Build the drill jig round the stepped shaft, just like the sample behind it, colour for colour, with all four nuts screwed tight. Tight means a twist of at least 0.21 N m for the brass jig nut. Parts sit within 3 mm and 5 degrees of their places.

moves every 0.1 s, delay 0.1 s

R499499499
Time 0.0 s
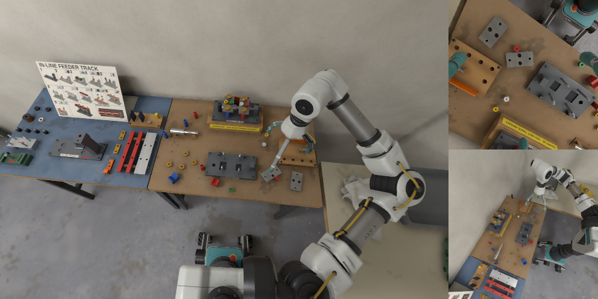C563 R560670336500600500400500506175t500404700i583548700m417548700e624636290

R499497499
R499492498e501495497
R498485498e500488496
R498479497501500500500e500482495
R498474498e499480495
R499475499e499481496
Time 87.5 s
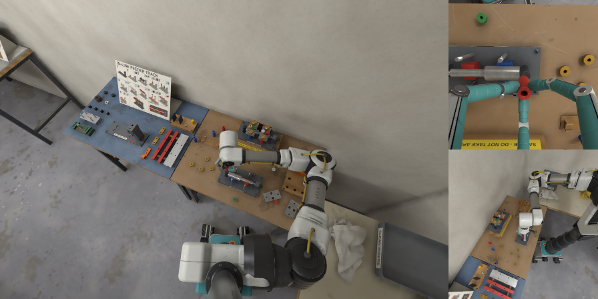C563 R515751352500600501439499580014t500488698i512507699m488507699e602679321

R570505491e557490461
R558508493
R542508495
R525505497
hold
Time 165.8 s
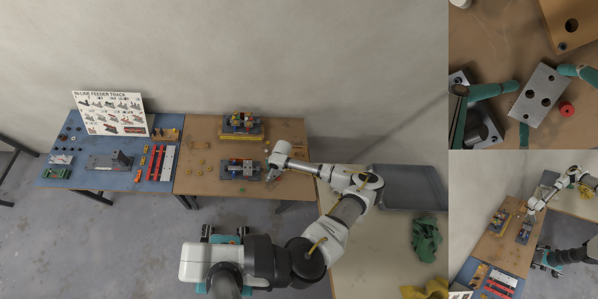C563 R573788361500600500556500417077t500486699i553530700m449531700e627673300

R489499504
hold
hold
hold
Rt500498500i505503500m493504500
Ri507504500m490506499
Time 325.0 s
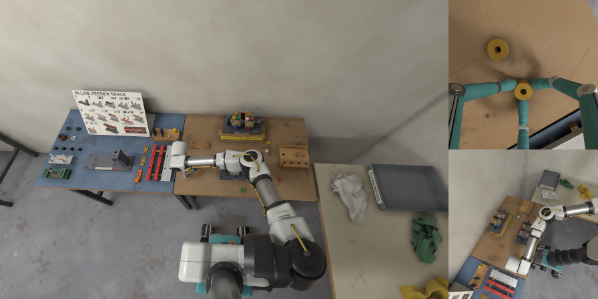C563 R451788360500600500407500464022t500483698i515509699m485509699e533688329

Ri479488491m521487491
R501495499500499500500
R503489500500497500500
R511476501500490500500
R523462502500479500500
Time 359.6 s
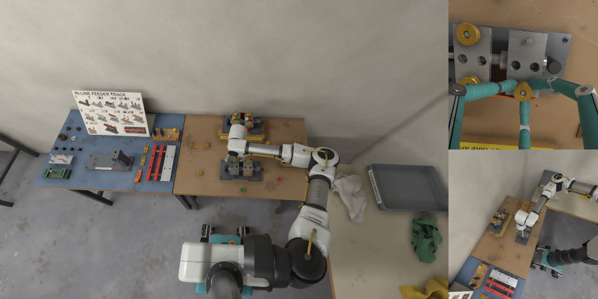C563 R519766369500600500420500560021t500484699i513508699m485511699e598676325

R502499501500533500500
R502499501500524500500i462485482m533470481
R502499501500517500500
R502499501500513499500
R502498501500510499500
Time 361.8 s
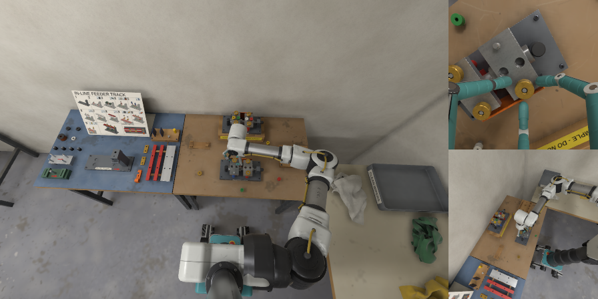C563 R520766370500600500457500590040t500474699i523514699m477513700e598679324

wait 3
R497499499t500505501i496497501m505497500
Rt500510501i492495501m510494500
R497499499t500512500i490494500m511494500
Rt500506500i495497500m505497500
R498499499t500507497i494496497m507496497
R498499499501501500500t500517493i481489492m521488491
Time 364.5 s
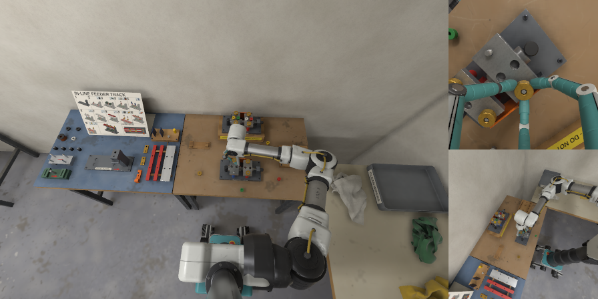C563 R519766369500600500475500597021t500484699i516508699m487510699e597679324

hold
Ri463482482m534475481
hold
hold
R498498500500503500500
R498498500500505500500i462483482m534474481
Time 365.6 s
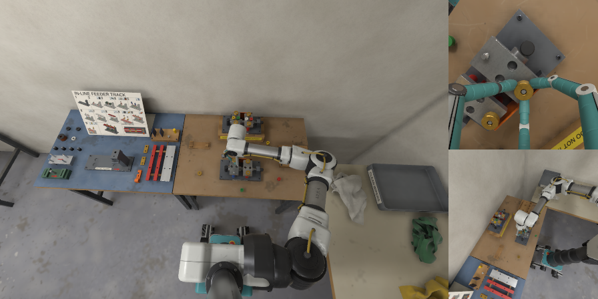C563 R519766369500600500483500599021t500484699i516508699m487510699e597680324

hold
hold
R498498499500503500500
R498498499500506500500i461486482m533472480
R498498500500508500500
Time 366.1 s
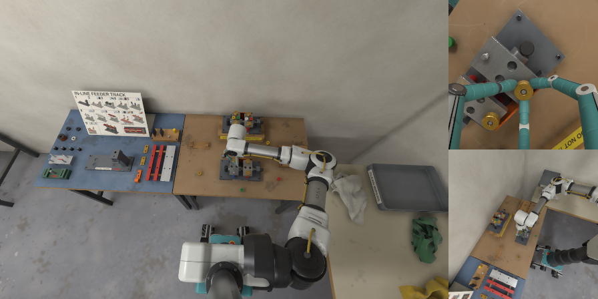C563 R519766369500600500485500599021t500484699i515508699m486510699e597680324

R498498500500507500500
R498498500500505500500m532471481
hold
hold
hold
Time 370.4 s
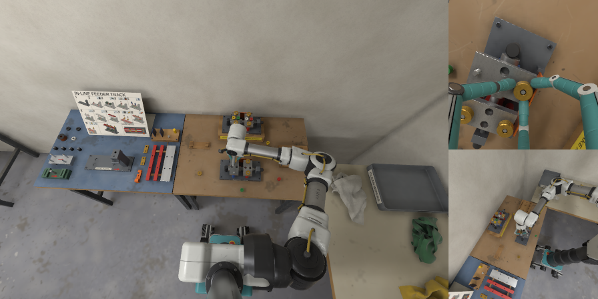C563 R519766369500600500518500598028t500480699i518510699m482511699e597682323

hold
Rm499500500
hold
Ri500501500
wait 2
Rt500505500i496497500m504497500
R500499499t500510500i491494500m509495500
Rt500511500i490494500m510494500
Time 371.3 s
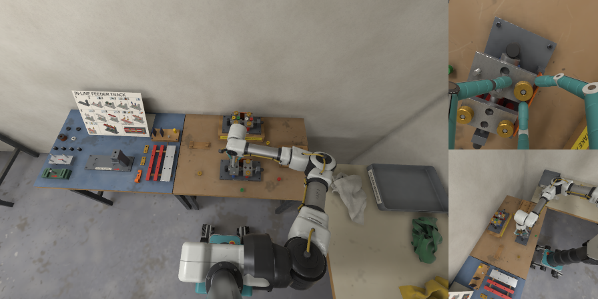C563 R519766369500600500518500598034t500477699i520511699m480512699e597682323

Rt500502499i497498499m503498499
Rt500510496i486492494m513492494
Rt500520492i473485487m526485488
Rt500527490i465481483m533481484
Rt500526490
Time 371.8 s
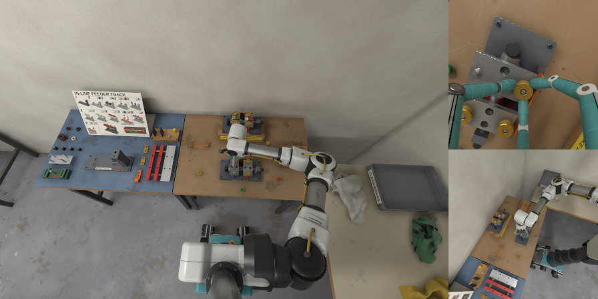C563 R519766369500600500518500598021t500484698i515508698m485509698e598682323

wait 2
R499498500501502500500
R499498500501506500500
R499498500500509500500
R499498500500511500500
R499498500500511500500
R499498500500511500500t500525490i465483483m530479484
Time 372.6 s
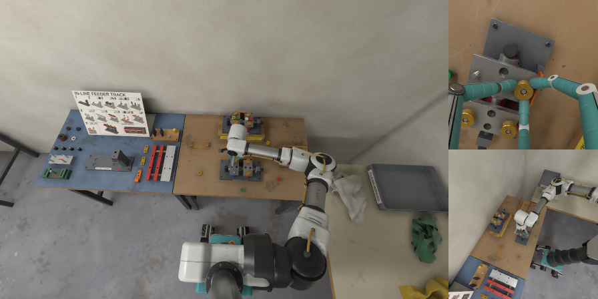C563 R519766369500600500528500596021t500484698i516507699m487510698e598683322

R499498500500511500500
R498498500500511499500i463485483m529478485
R498498500501510499500
R498498500501510500500i462487483m527476485
R498498500501508500500
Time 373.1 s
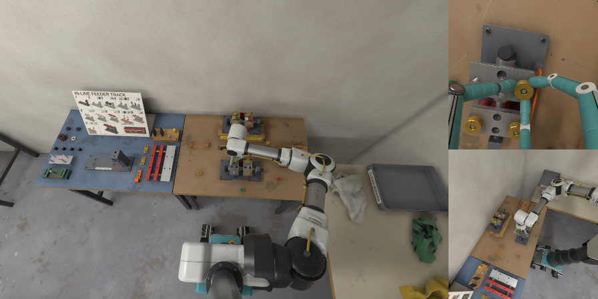C563 R519766369500600500543500590021t500484698i517506698m488511698e597684322

R499498500500505500500
hold
hold
Ri461488483m527475485
hold
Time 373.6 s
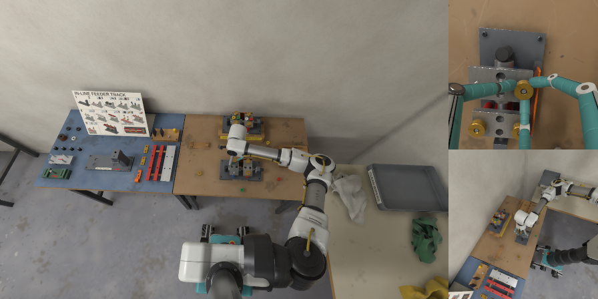C563 R519766369500600500548500588021t500484698i517506699m487510698e597684322

hold
hold
Ri461488483m527474485
hold
hold
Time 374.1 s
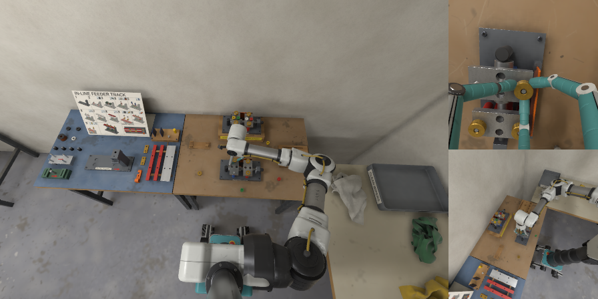C563 R519766369500600500547500588021t500484698i516507699m486509698e597684322

hold
hold
hold
Rt501525490i461489482m527474484
hold
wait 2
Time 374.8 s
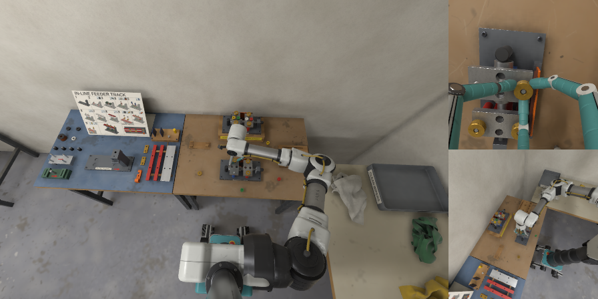C563 R519766369500600500547500588021t500483698i515508698m486509698e597684322

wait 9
Rt500513496i480494493m514486494
Rt500501500i500500501m500500501
Rt500499500i501501500m499500500
Rt500499500i501501500m499500500
Rt500499499i500502499m498500499
Rt500498499i501502499m498501499
Rt500495500i504504500m495503500
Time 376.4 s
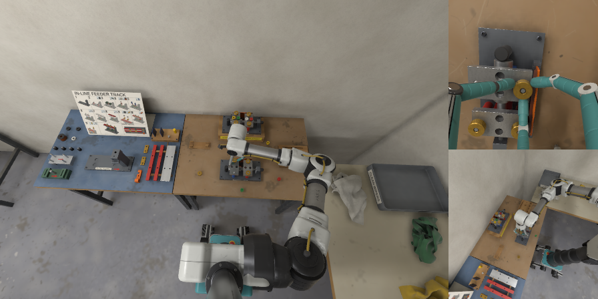C563 R520766370500600500548500588028t500479698i518509699m483510698e597684322

Rt500494501m495503501
Rt500496501i503502501
Rt500499501m498501501
hold
Ri501501500
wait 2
R498499499t500505500i495497500m505497500
Rt500511500i490494500m510494500
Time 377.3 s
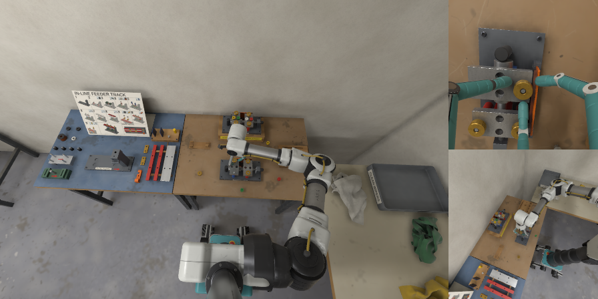C563 R519766369500600500548500588039t500474699i523513699m478513700e597684322

Rt500512500i490494500m510494500
Rt500503499i496498499m505497498
Rt500511495i486492494m516491493
R499500499t500520491i474485487m527484486
Rt500527489i467481484m534480483
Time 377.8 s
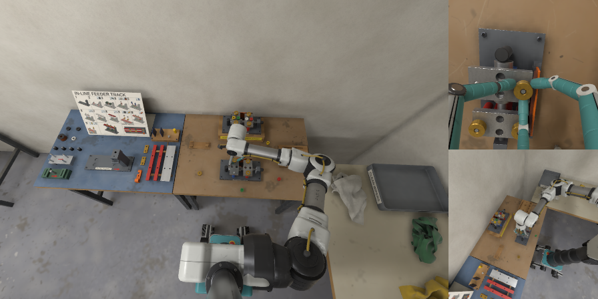C563 R519766369500600500548500588022t500482699i515509699m485509699e597684322

Ri467482484m534479483
Rm533479483
hold
R499498499500502500500
R499498499500505500500
R499498499500508500500
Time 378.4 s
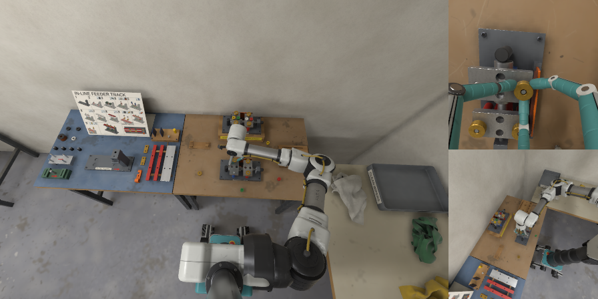C563 R519766369500600500550500587021t500484698i515508699m486510699e597685322

R499498499500509500500i466483483m532478483
R498498499500510500500
R498498499500510500500e501499500
R498498499500509500500i464485483m530476483
R499498499500509500500
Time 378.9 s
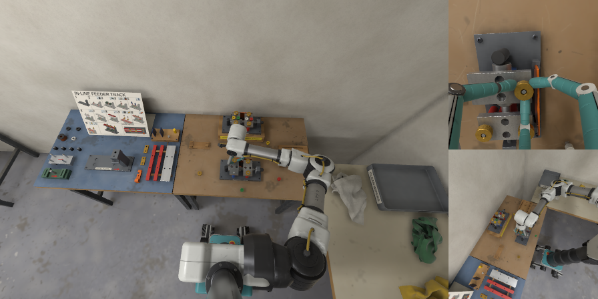C563 R519766369500600500561500579021t500484698i516507699m487511699e597685322

R499498499500508500500i464486483m530473483
R499498499500508500500
R499498499500508500500i464488484m529472483
R499498499500508500500
R499498499500507500500i463490484m528470483
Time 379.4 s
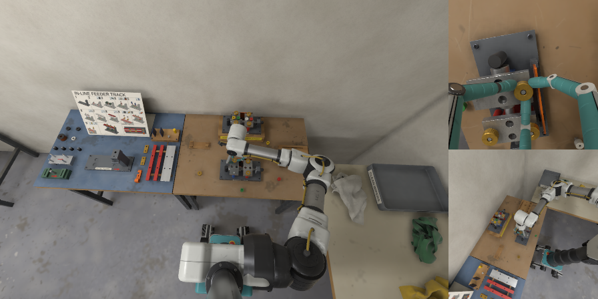C563 R519766369500600500570500572021t500484698i516505698m487512699e597686321

R499498499500507500500
R499498498500507500500i463492484m527468483
R499498498501507500500
R499498498501506500500i462493484m527467483
R499498498500506499500i462494484m526466482
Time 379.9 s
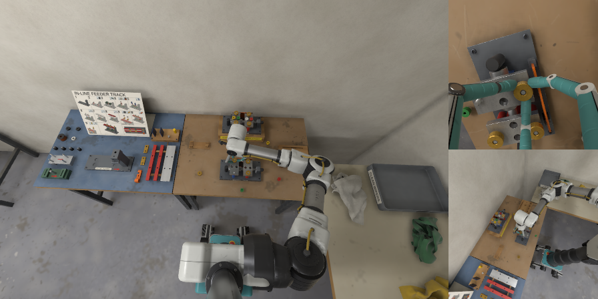C563 R519766369500600500576500565021t500484698i516505698m487512699e597686321

R499498498500506499500
R499498498500505500500i461495484m526465482
R500498499500505500500
R503498500500505499500t501520493i460490482m527497490
R507499498t500521492i469478483m527502491
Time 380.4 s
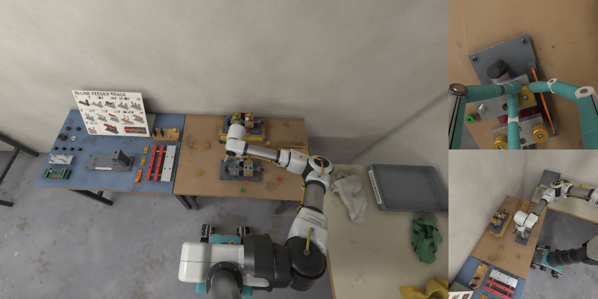C563 R518766369499600500580500560011t500492695i508509698m493486692e598687321

R508499496500503499500t500520493i472479484m527502491
Rt500517494i473484487m525502492
Rt500515495i480495492m523502493
Rt500511496i485498495m519504495
Rt500508498i489501498m514507498
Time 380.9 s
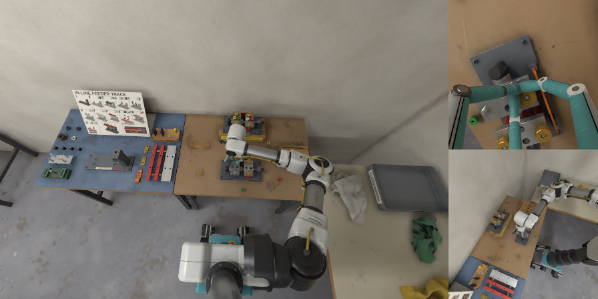C563 R519766369499600500581501558005t500493696i505496695m493489694e599687321

Rt500486503i510513504m493518505
Rm493518505
Rt500487502i509514503m493518504
Rt500490501i507519502m492519505
Ri507519502m490520506
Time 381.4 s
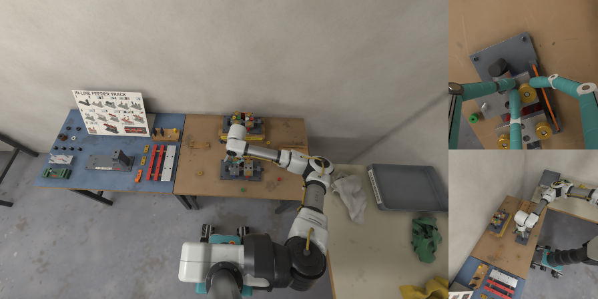C563 R519766369499600500582501558026t500477699i518512699m491491694e598687321

Ri509514501m491520506
Ri504498500
Ri500490499m491520506
Ri497490499
hold
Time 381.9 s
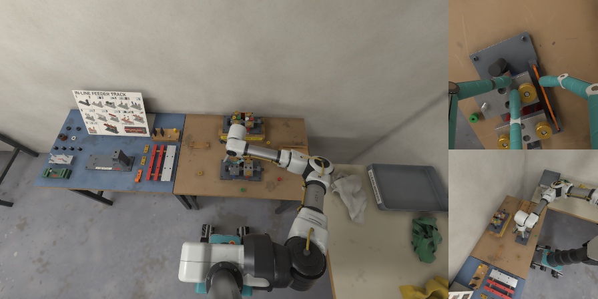C563 R519766369499600500582501558033t500473700i524515700m491491695e598687322

Ri499498500
hold
Rm490520506
hold
R505499502
R505495501
R505492501
R505490501m490520506
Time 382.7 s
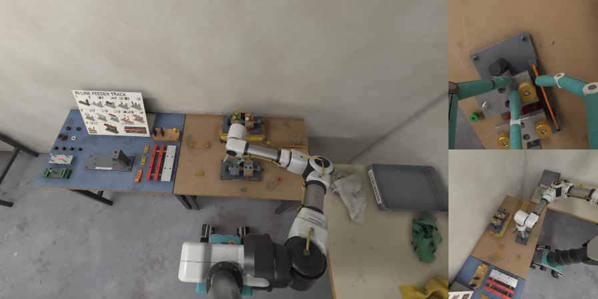C563 R520764369500600500582500557035t500473700i523514700m482502699e599687322

R501492501m492520503
Rm493510500
Rm497502499
Rm501495498
R498498499m502495499
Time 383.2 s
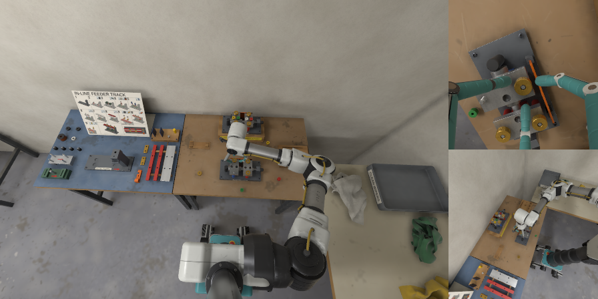C563 R519763369500600500582500558043t500473700i523514700m475516700e597686321

hold
hold
R499501499500486500500t500501500i499499500m501499500
R499503499500472500500t500505498i494496498m506496498e502493502
R499506499500455500500t500501500i499500500m501499500
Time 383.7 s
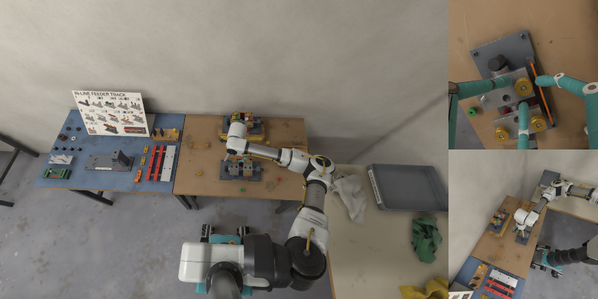C563 R519763369500600500573500568037t500475699i521512699m478513699e597685322

R499508499500446500500i501500500
R499508499500448500500
R499505499500457500500e501493502
R499502499500473500500e501493502
hold
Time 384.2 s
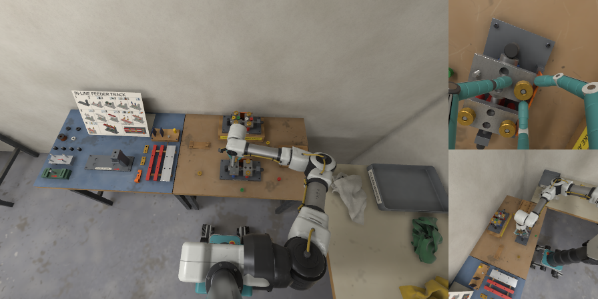C563 R519766369500600500515500599038t500474700i522512699m478513700e597682323

hold
hold
hold
Rt500506500i496498500m505497500
R500499499t500511500i491495500m510494500
Rt500511500i490495500m510494500
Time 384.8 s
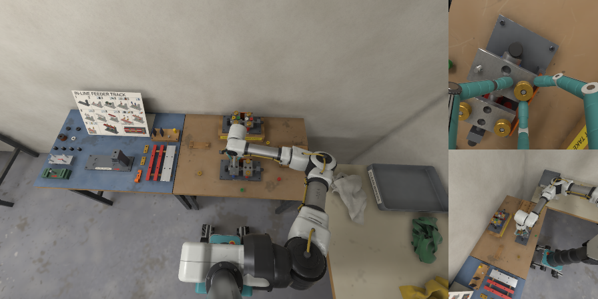C563 R519766369500600500512500599028t500481700i518510699m483510700e597681323

Rt500503499i496498499m504497498
Rt500512494i485492493m517490492
Rt500521491i473485487m528483486
Rt500518493i477488490m524486489
R499498500i477488490
R499498500500502500500i476488490m523488490
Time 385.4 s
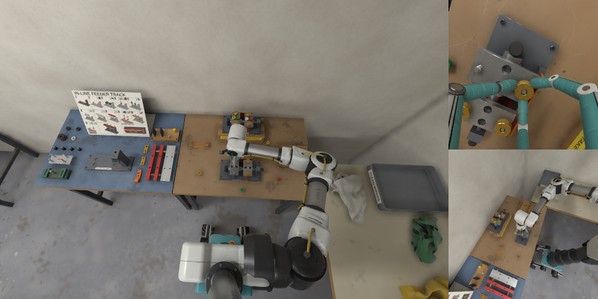C563 R519766369500600500512500599022t500484698i516508699m485508699e598681323

R499498500500505500500
R499498500500507500500t500518493i474488489m525487489
R499498500500509500500t500521492i471486487m528484487
R499498500501509500500t500524491i467485485m531482485
R499498500501509500500t500525490i466484484m533481484
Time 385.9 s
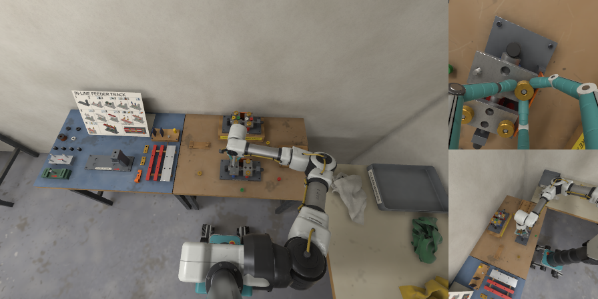C563 R519766369500600500521500598021t500484698i516507698m485509699e598682323

R499498500500509500500i466485484
R499498500500509500500i465486484m532480484
R499498500500509500500
R499498500500508500500t500524491i464488484m531478484
R499498500500507500500
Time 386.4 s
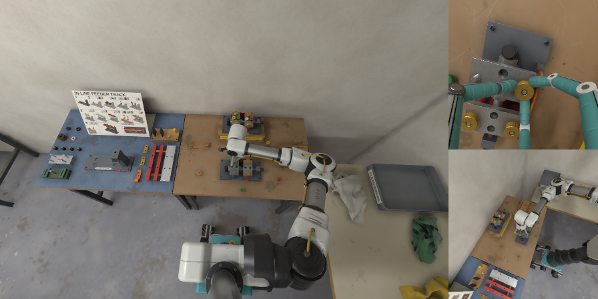C563 R519766369500600500533500594021t500485697i517505698m487511699e598683322

Rt500523491i463490484m530476484
hold
Ri462491483m530475483
hold
Ri461492483m529474483
R499498500501502500500
R499498500501505500500i461493484m529474483
R500498500500506500500
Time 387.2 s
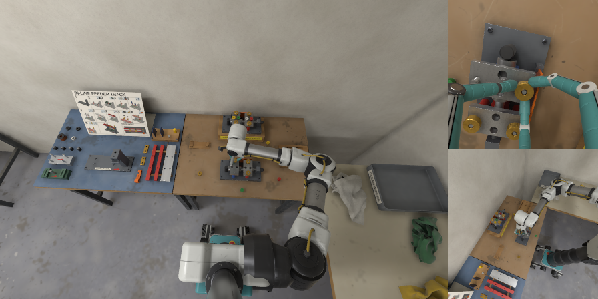C563 R519766369500600500537500593021t500484697i517506698m486511699e598684322

hold
Ri465487484m529474483
hold
Rm528473484
hold
R499498499500502499500
R499498499500505499500
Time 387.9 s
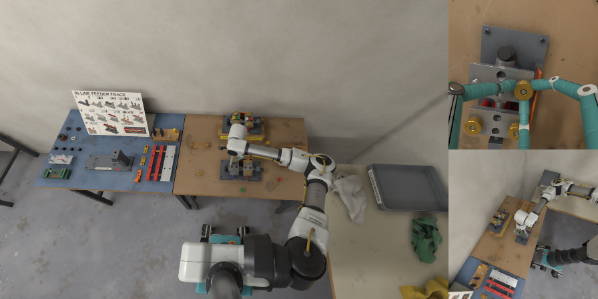C563 R519766369500600500541500591021t500484698i514510698m486510698e598684322

R499498499500506500500
R499498499500505500500
hold
Ri465486484
hold
hold
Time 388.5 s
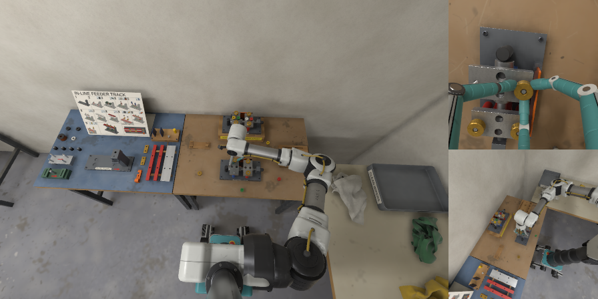C563 R519766369500600500546500589021t500484698i515509698m486509698e597684322

Rm527473484
hold
hold
R499497499
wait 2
Rt500512496i481493493m514486493
Rt500501500i500500501m501500500
Rt500499500i501501500m499500500
R499498499t500499500i501501500m498500500
Rt500499499i501501499m498500499
Rt500498500i501501500m498501500
Rt500494500i503503500m495503500
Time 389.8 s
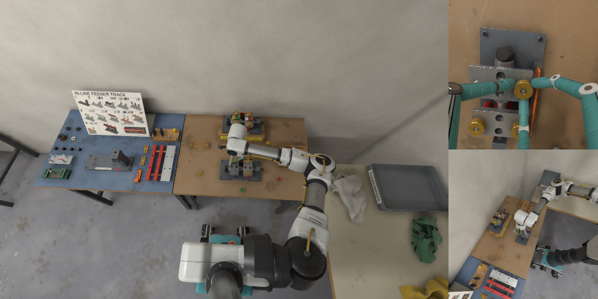C563 R519766369500600500546500589027t500480698i518510698m483511698e597684322

Rt500494501i504503501m495502501
hold
Rt500499501m498500500
Rt500499501
Ri501500500m499500500
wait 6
R499492499
